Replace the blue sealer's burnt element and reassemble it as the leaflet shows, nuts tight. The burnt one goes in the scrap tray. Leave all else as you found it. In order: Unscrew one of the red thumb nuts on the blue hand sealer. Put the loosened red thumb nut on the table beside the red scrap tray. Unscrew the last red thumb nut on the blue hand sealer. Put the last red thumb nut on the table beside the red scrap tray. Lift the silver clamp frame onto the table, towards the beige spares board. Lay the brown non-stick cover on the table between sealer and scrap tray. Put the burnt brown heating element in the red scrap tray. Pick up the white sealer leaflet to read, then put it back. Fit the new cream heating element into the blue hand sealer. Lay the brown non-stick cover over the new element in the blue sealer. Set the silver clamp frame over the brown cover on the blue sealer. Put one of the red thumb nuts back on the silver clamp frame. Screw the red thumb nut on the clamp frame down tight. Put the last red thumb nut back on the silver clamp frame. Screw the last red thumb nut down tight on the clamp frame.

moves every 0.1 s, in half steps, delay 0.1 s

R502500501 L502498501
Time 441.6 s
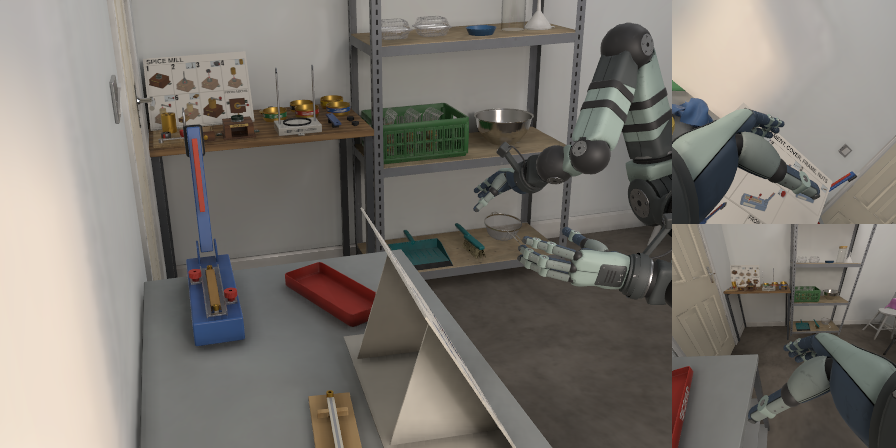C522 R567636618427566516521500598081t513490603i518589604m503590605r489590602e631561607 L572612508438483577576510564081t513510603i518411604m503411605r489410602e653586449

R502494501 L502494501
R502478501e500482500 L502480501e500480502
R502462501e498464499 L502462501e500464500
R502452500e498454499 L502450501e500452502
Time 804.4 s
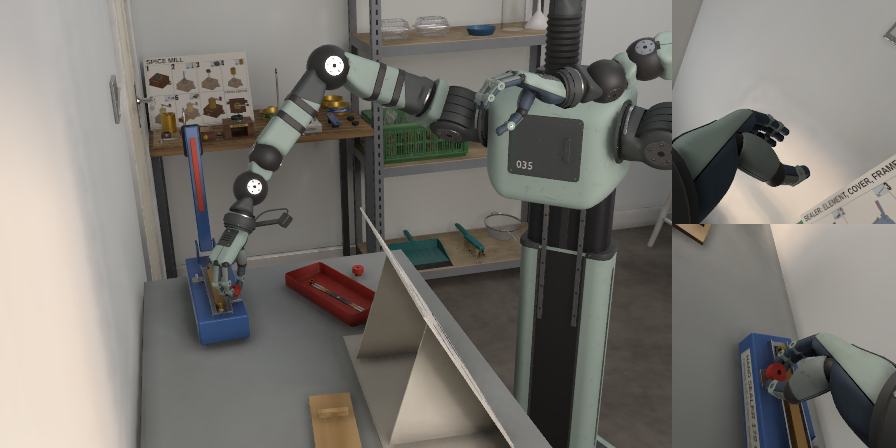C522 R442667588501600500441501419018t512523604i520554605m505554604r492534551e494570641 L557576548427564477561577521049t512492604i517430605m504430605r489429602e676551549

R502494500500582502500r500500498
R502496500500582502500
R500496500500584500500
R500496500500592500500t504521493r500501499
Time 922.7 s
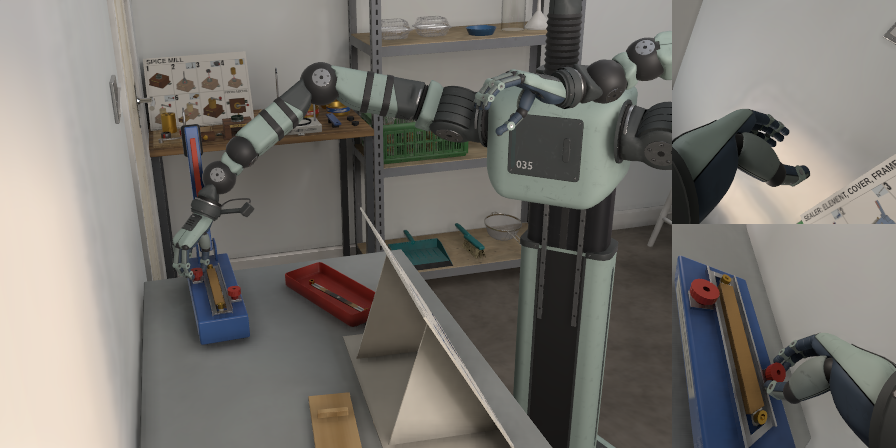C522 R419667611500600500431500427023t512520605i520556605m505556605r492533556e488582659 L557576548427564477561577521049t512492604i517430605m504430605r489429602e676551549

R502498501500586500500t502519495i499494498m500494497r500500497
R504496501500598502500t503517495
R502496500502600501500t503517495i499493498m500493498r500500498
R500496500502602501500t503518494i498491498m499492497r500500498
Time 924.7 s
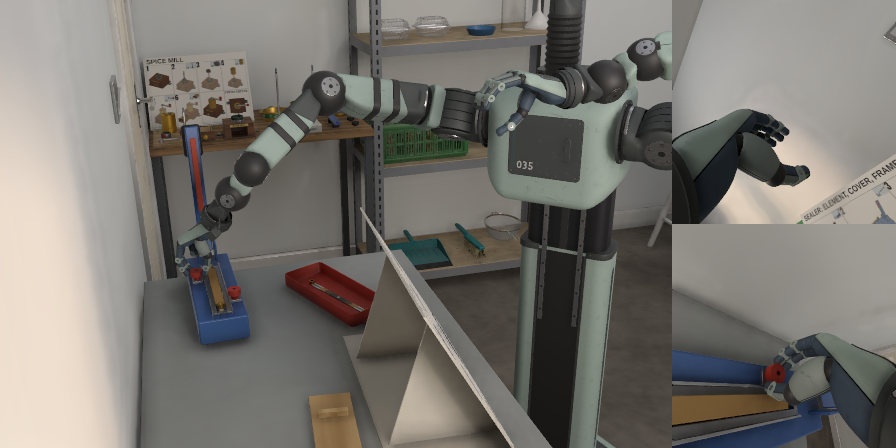C522 R419667610500600501404500528023t512520604i520557605m504556605r492533549e490582636 L557576548427564477561577521049t512492604i517430605m504430605r489429602e676551549

R502498500498404499500i500502500
R504498499498406499500i500501500m500503500r500500502e493504582
R504498499498408500500i500501500r500500504
R502498500498406500500t501499500i500502500r500500504
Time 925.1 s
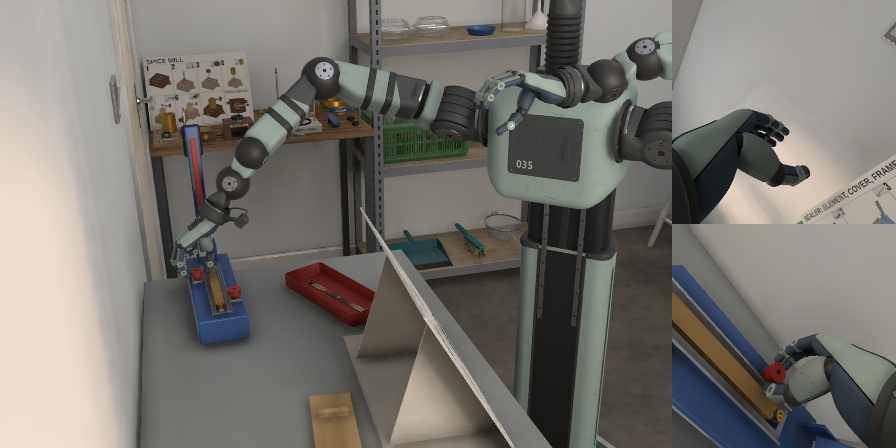C522 R419667611500600500408500461029t512518604i520559605m504560605r492533550e489579654 L557576548427564477561577521049t512492604i517430605m504430605r489429602e676551549

R502496500498410500500r500500504
R503498503500442500500m501501500
R503496503500478500500m501501501
R504496501r500500501
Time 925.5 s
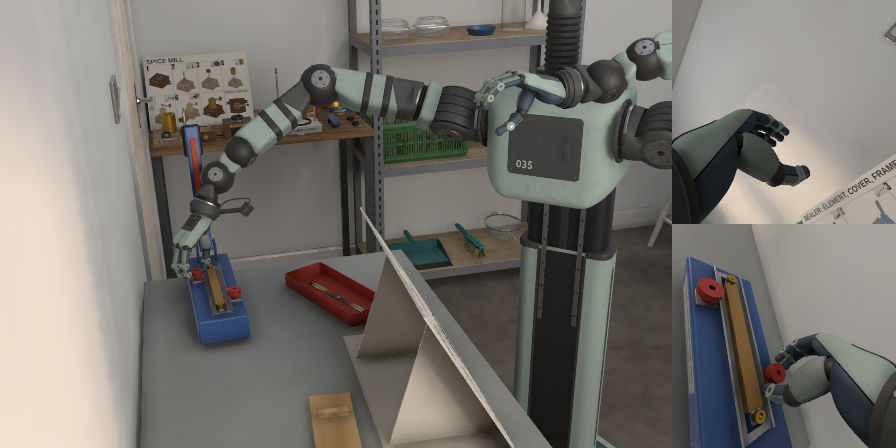C522 R419667611500600500439500421031t512517604i520561605m505561605r492533554e488583660 L557576548427564477561577521049t512492604i517430605m504430605r489429602e676551549

hold
hold
hold
Rt500503501i500498501m500496500
R502498500500502500500t500504501i500496501m500494500
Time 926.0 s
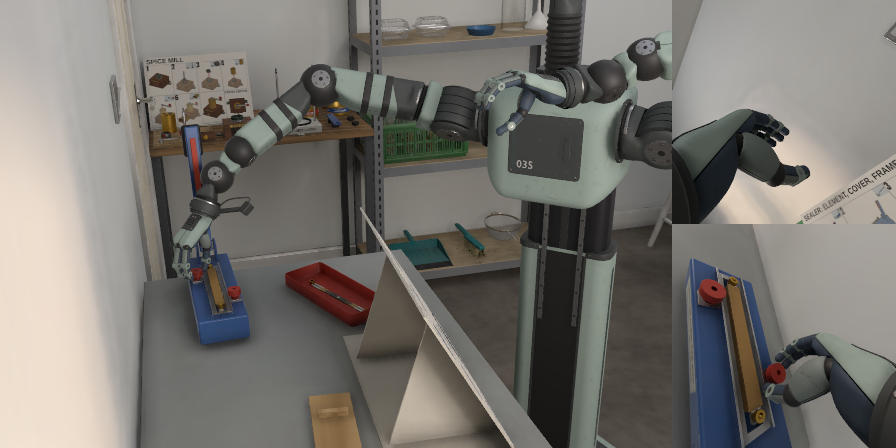C522 R419667611500600500439500421032t512517604i520561605m505562605r492533555e488583660 L557576548427564477561577521049t512492604i517430605m504430605r489429602e676551549

R502498500500504500500t500505500i500495500
R502498500500506500500t500506500i500494500m500495500
R504498499500518502500t500506499i499496499m500497499
R504496499500534502500t501513496i499494498m500495497r500501498
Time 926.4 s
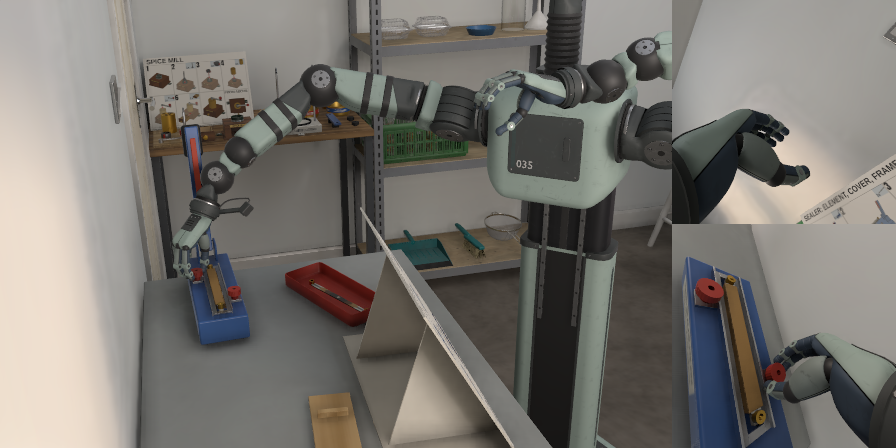C522 R419667611500600500437500422022t513521605i520556606m505555606r492533555e488583660 L557576548427564477561577521049t512492604i517430605m504430605r489429602e676551549

R504496499500562500500t502522493i498491497m499492496r500500497
R502496500500586500500t504522492i499490497m499491496
R502496500500598502500t504522492i498489497m499490496r500500498
R502496500500600502500r500500498
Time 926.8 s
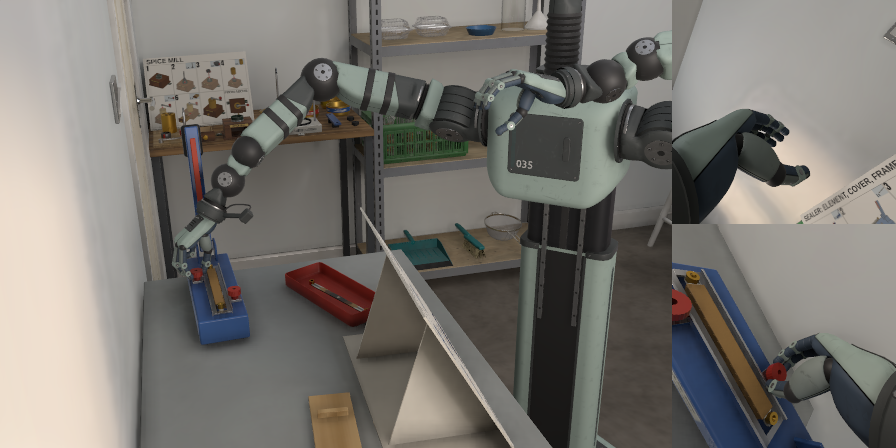C522 R419667611501600500411500455018t512523604i520555605m505554604r492533553e489579657 L557576548427564477561577521049t512492604i517430605m504430605r489429602e676551549

R500496502500602502500r500500498
R500496502502600501500r500500498
R500496502502588501500
R503496503500572502500t502522492m501492497r500501498
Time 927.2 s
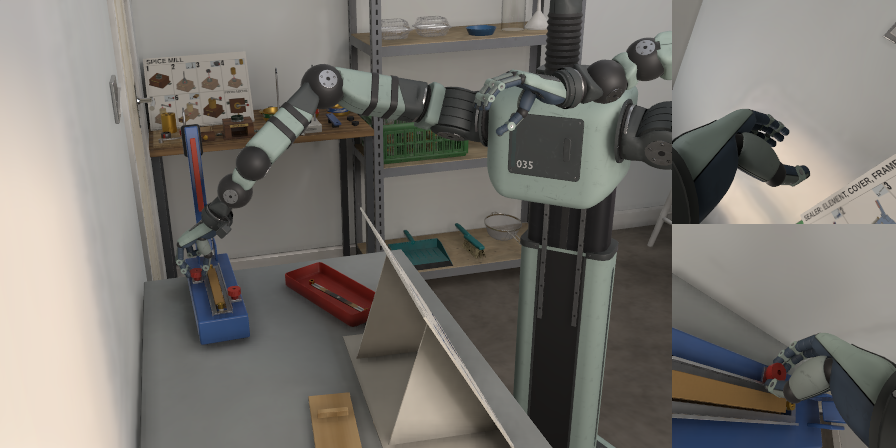C522 R419667610500600500403500525018t512523604i519554605m504553604r492534550e490581639 L557576548427564477561577521049t512492604i517430605m504430605r489429602e676551549

R503496503500542502500t502521493i499491497
Rt502520493m500493497r500501498
R503496503500504500500t503519494i499492497
Rt503517495m500493498r499501499
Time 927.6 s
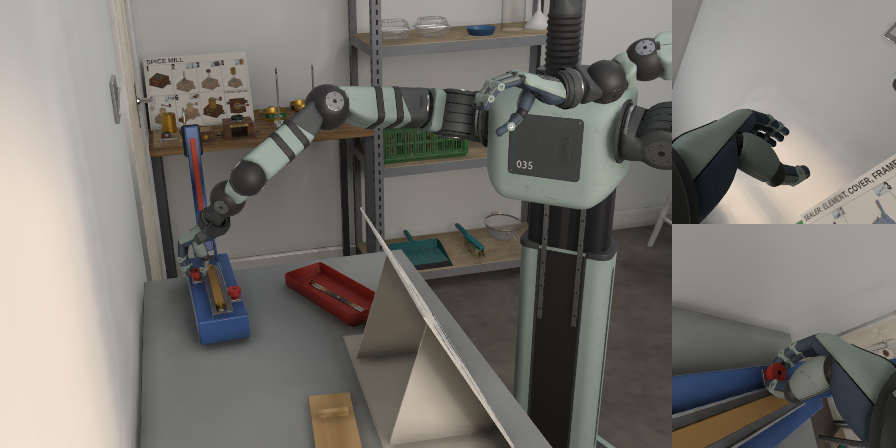C522 R420668610500600500417500556018t511523604i520554605m505554605r492535548e492588628 L557576548427564477561577521049t512492604i517430605m504430605r489429602e676551549

Rt503516495i499493498m500494498
Rt502513497i499494499m500495499r500501500
R502496501500498500500t500504499i500498500m500498499r501500500
R502496501500494500500t499500500i500500499m500500499r501499500
R502496501500482500500t500500499i500501500
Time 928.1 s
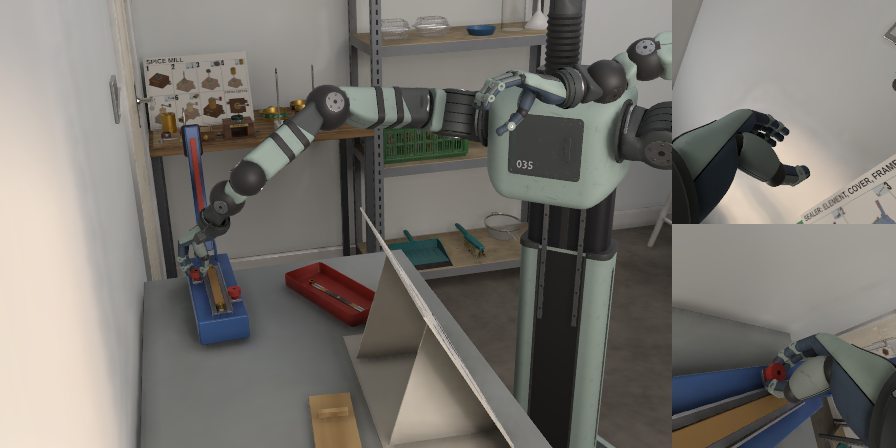C522 R420668610500600500417500556019t512522605i520555605m505554605r492536547e492588627 L557576548427564477561577521049t512492604i517430605m504430605r489429602e676551549

R502496501500466500500t500500499m500501500
R502498501500442500500t500500499i500501500m500501500
R502498501498424499500t500498500i500503500m500504500
R502498501498412499500t500495500i500505500m500507500r500500503e488478597
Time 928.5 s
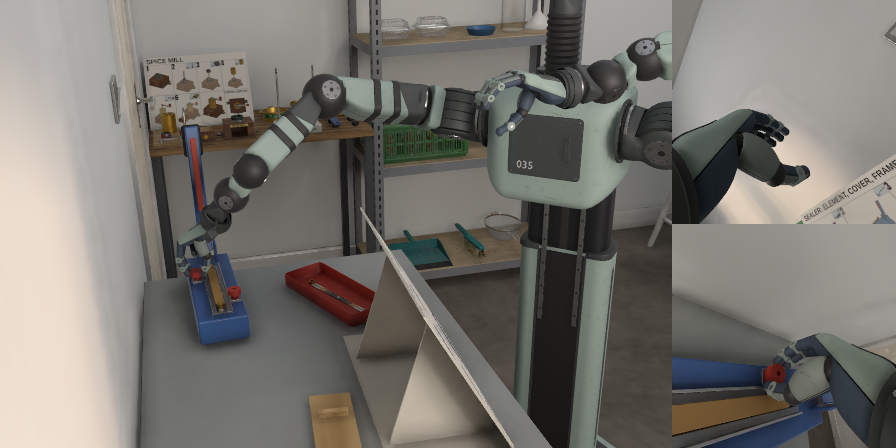C522 R419667610500600501406500534023t512520604i520556605m505555605r492535547e490582636 L557576548427564477561577521049t512492604i517430605m504430605r489429602e676551549

R502498500498404500500m500505500r500499505
R504500499498406500500t500498500r499500506
R504498499500408498500r499499505
R502498500500406500500t501501500r500500503
